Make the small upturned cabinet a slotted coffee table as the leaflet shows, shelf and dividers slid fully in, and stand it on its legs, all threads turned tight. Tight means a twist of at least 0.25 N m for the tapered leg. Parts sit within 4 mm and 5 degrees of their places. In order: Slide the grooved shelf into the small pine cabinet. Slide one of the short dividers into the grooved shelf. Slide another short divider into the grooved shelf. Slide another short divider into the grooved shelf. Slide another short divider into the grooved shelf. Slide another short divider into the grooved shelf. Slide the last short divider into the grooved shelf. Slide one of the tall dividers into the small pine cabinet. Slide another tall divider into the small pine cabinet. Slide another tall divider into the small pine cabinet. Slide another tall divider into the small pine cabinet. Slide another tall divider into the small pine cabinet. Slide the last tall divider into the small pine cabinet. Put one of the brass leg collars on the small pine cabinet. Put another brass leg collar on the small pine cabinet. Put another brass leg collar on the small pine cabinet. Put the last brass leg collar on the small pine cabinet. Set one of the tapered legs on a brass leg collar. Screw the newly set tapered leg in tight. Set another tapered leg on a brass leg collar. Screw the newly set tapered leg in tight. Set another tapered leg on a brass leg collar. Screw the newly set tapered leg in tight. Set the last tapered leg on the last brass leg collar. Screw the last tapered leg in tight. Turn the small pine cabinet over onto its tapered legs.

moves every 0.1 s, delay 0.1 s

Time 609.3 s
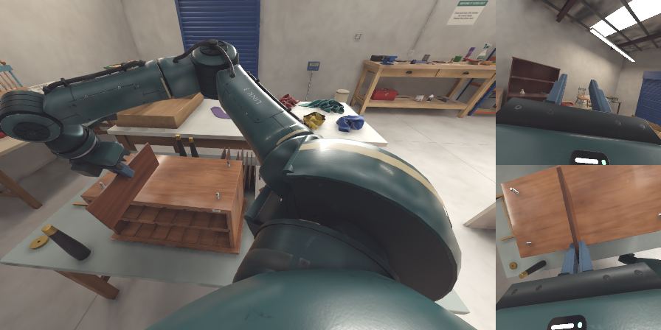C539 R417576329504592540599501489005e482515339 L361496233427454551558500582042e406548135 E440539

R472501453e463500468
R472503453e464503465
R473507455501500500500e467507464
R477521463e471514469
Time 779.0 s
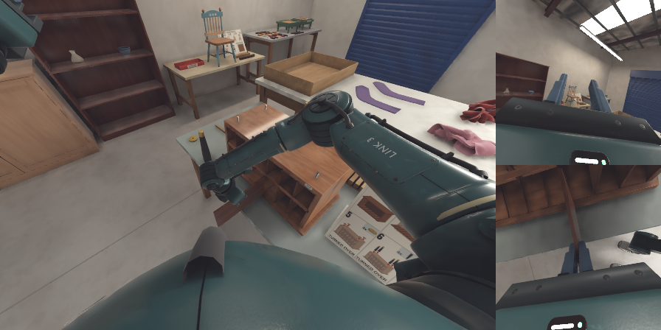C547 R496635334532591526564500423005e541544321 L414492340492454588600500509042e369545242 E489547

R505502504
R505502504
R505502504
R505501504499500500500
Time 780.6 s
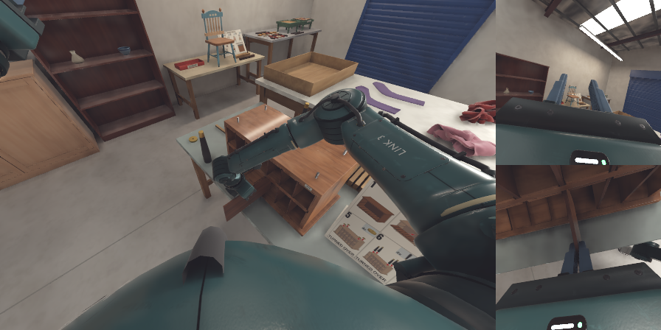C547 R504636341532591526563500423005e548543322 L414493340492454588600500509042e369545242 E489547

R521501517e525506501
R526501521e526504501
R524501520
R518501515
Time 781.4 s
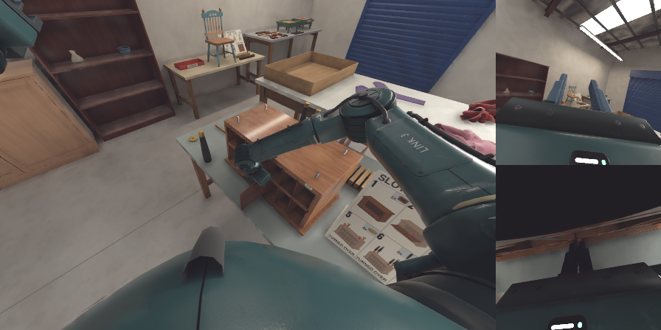C547 R517635351532591526564500423014e560543322 L414492340492454588600500509042e369545242 E489547

hold
R497500499
R490500493501500500500
R482501485501500499500
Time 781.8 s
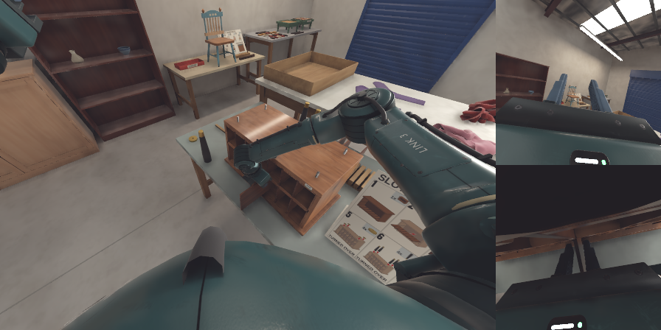C547 R515635350532591527563501423020e558543322 L414492340492454588600500509042e369545242 E489547

R472502476502500498500
R463503470502500498500e464508497
R460502467502500498500e460507495
R460502468502500498500e458509492
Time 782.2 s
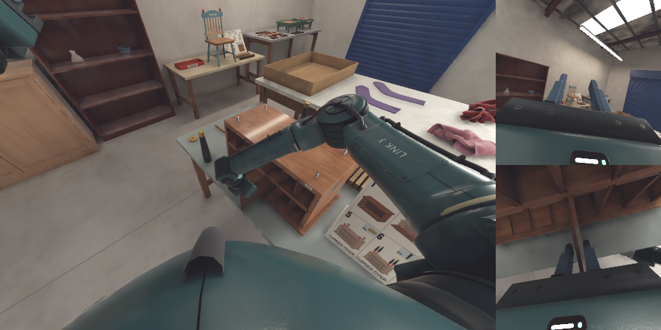C547 R501636338534589529563501423020e545546321 L414492340492454588600500509042e369545242 E489547

R465503474502500498500e465509491
R472502482502500498500e471507491
R485503498
R498503513501500499500
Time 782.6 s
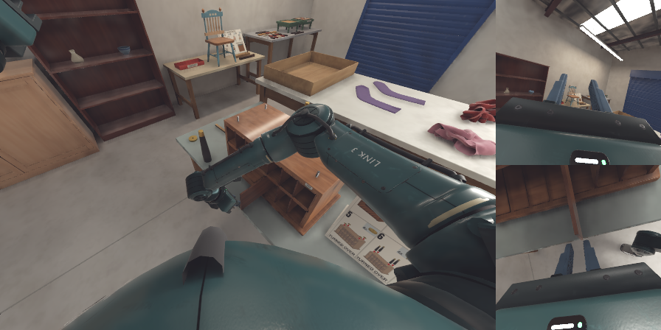C547 R489637331537587531563501423020e532549318 L414492340492454588600500509042e369545242 E489547

R512502520
R520501520
R524500520
R524500520
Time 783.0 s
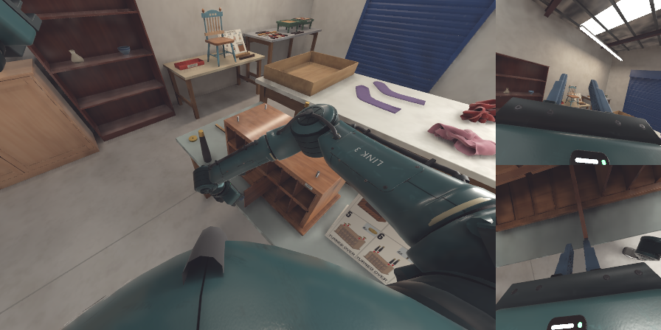C547 R496638339537587532563501423020e538549319 L414492340492454588600500509042e369545242 E489547

R524500520e518492505
R524500519e518493504
R524500519e520496503
R523501518e518497503
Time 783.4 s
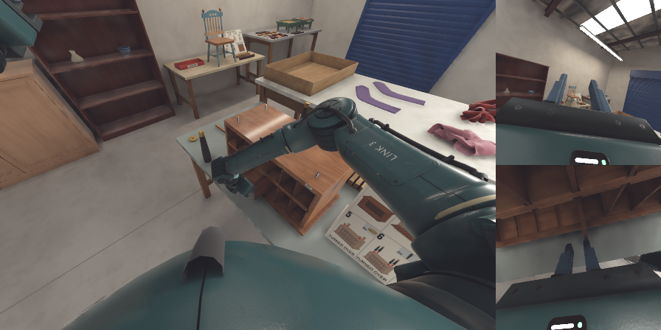C547 R506638348537587532564501423020e547547321 L414493340492454588600500509042e369545242 E489547

R521500517
R517500514
R510499508
hold
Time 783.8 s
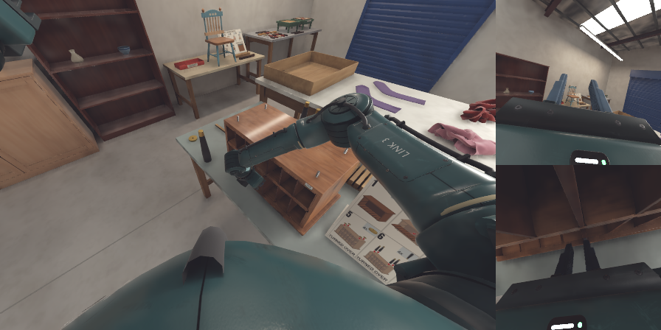C547 R514638353537587532563501423020e552546322 L414492340492454588600500509042e369544242 E489547

hold
hold
hold
R500500501
R502500502
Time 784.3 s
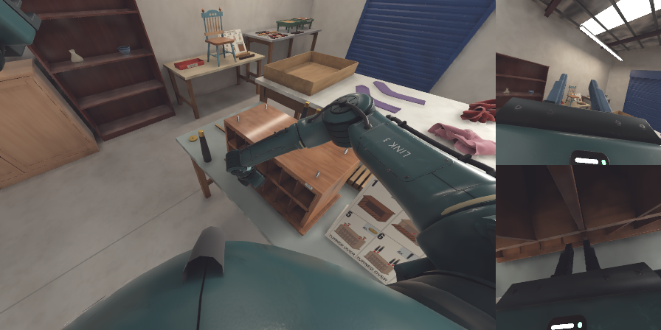C547 R514637353537587532563501423020e552546322 L414492340492454588600500509042e369544242 E489547

R503500503499500500500
R504500504
R504500504
R505500503
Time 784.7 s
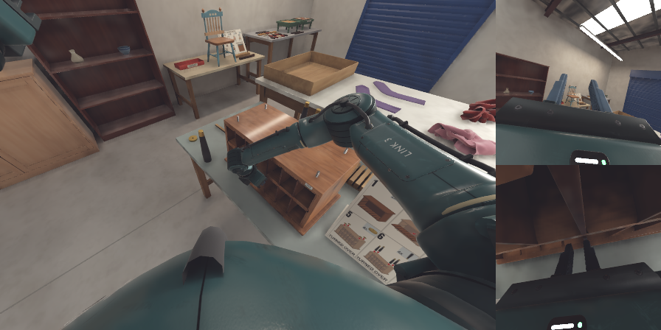C547 R515637355537587531563501423020e553546322 L414492340492454588600500509042e369544242 E489547

R505500503
R506500505
R500500500500500500500
hold
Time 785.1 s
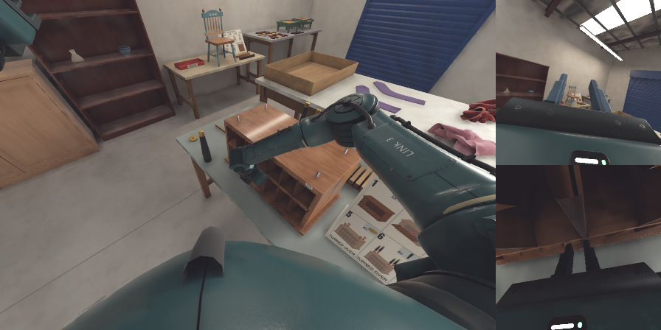C547 R515637355536588531564501423020e554546322 L414492340492454588600500509042e369545242 E489547

hold
R501500501501500499500
hold
hold
